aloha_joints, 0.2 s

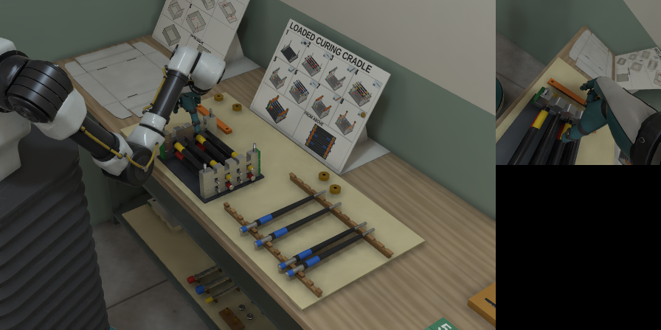R joints 31 6 97 40 -104 -49, 520 -166 112, 0 0 -100, 43 90 0, 72, tips 15 -12 123, 16 106 124, 6 43 77, -10 40 66, -22 39 60. Torso joints 348. Base. Camera -793 -1117 1138, 70 40 -59, 50 -87 0
[0.532, 0.102, 1.701, 0.702, -1.822, -0.850, 0.75, 0.015, -0.012, 0.123, 0.016, 0.106, 0.124, 0.006, 0.043, 0.077, -0.010, 0.040, 0.066, -0.022, 0.039, 0.060, 0.348, 0.000, 0.000, 0.000]

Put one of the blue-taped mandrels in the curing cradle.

[0.533, 0.102, 1.700, 0.702, -1.822, -0.850, 0.75, 0.016, -0.012, 0.123, 0.015, 0.106, 0.124, 0.006, 0.043, 0.074, -0.010, 0.040, 0.066, -0.021, 0.039, 0.059, 0.348, 0.000, 0.000, 0.000]
